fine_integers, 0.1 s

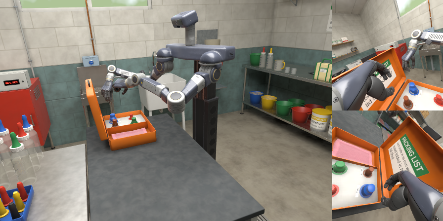R 403 -518 222, 5 -2 -100, 75 66 2, 24, tips 15 28 124, 24 67 125, 7 67 125, -10 40 66, -21 39 60. L 430 -257 345, -8 -57 -82, -51 73 -46, 27, tips 15 -26 124, 24 -67 125, 6 -68 125, -10 -40 66, -22 -39 59. Base. Camera 1047 1043 741, -57 -74 -36, -78 62 -4
40336,-51787,22174,12757,28158,-29,2422,1528,2753,12437,2363,6666,12543,655,6684,12494,-1007,4027,6577,-2147,3879,5977,42960,-25672,34470,7063,-27031,8227,2678,1514,-2578,12425,2383,-6733,12530,614,-6780,12494,-994,-3994,6622,-2155,-3891,5949,0,0,0

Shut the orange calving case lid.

39052,-56412,23245,13748,27685,546,2406,1518,2762,12437,2360,6660,12544,568,6765,12484,-1014,4024,6589,-2076,3893,5919,46182,-27558,37428,8907,-26006,8733,2708,1528,-2532,12422,2381,-6739,12528,612,-6786,12491,-998,-3985,6622,-2132,-3873,5982,-2,12,-1
